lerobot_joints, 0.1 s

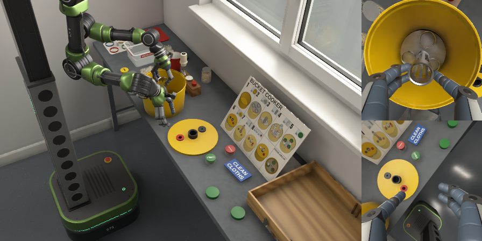R joints 62 -18 121 44 -93 75, 312 -469 1042, 25 -27 -93, -75 -66 -1, 66, tips 0 -42 146, 12 41 147, -12 41 147. L joints -42 11 82 16 -59 152, 443 -140 974, -1 4 -100, 41 -91 -4, 40, tips 0 28 144, 12 -29 146, -12 -28 146. Torso joints 837. Base. Camera -222 -1565 2152, 35 65 -68, 88 -48 -1
{"right_j1.pos": 62.5, "right_j2.pos": -17.7, "right_j3.pos": 120.7, "right_j4.pos": 44.3, "right_j5.pos": -92.6, "right_j6.pos": 74.7, "right_grip.pos": 52, "right_thumb_x.pos": 0.0, "right_thumb_y.pos": -41.8, "right_thumb_z.pos": 145.8, "right_index_x.pos": 11.5, "right_index_y.pos": 41.5, "right_index_z.pos": 146.5, "right_middle_x.pos": -11.5, "right_middle_y.pos": 41.2, "right_middle_z.pos": 146.6, "left_j1.pos": -42.1, "left_j2.pos": 11.0, "left_j3.pos": 82.2, "left_j4.pos": 16.4, "left_j5.pos": -58.9, "left_j6.pos": 152.3, "left_grip.pos": 31, "left_thumb_x.pos": 0.0, "left_thumb_y.pos": 28.1, "left_thumb_z.pos": 144.3, "left_index_x.pos": 11.5, "left_index_y.pos": -29.3, "left_index_z.pos": 146.3, "left_middle_x.pos": -11.5, "left_middle_y.pos": -28.0, "left_middle_z.pos": 146.0, "t1.pos": 837.1, "forward.pos": 0.0, "left.pos": 0.0, "turn_left.pos": 0.0}

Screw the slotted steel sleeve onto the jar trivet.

{"right_j1.pos": 62.5, "right_j2.pos": -17.7, "right_j3.pos": 120.6, "right_j4.pos": 44.3, "right_j5.pos": -92.6, "right_j6.pos": 74.7, "right_grip.pos": 52, "right_thumb_x.pos": 0.0, "right_thumb_y.pos": -41.8, "right_thumb_z.pos": 145.8, "right_index_x.pos": 11.5, "right_index_y.pos": 41.1, "right_index_z.pos": 146.5, "right_middle_x.pos": -11.5, "right_middle_y.pos": 40.9, "right_middle_z.pos": 146.6, "left_j1.pos": -42.5, "left_j2.pos": 11.7, "left_j3.pos": 79.4, "left_j4.pos": 15.5, "left_j5.pos": -57.5, "left_j6.pos": 152.3, "left_grip.pos": 20, "left_thumb_x.pos": 0.0, "left_thumb_y.pos": 4.1, "left_thumb_z.pos": 136.2, "left_index_x.pos": 11.5, "left_index_y.pos": -6.5, "left_index_z.pos": 139.3, "left_middle_x.pos": -11.5, "left_middle_y.pos": -7.5, "left_middle_z.pos": 140.2, "t1.pos": 837.1, "forward.pos": 0.0, "left.pos": 0.0, "turn_left.pos": 0.0}
